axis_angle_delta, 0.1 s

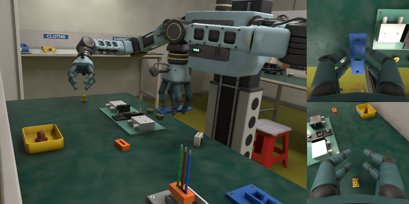R 483 -327 89, 42 66 -62, 84 -54 0, 24, tips 19 -20 131, 19 20 131, -19 21 131, -19 -21 131. L 392 116 97, 0 0 -100, -16 -99 0, 28, tips 18 22 131, 19 -22 131, -19 -23 131, -19 22 130. Base. Camera 934 649 319, -63 -73 -27, -77 64 6

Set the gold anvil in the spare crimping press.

right position: -3.0 -3.4 -0.8; rotation: 0.01 0.01 1.00 3.7; gripper: 2.5; index: 0.0 0.1 0.0; middle: 0.0 -0.1 0.0; ring: 0.0 0.0 0.0
left position: 0.0 0.0 0.1; rotation: 0.87 -0.49 -0.07 0.1; gripper: 1.3; thumb: 0.0 -1.5 -0.5; index: 0.0 2.6 -1.1; middle: 0.0 2.4 -1.0; ring: 0.0 -2.3 -0.9
base: 0.0 0.0 0.0
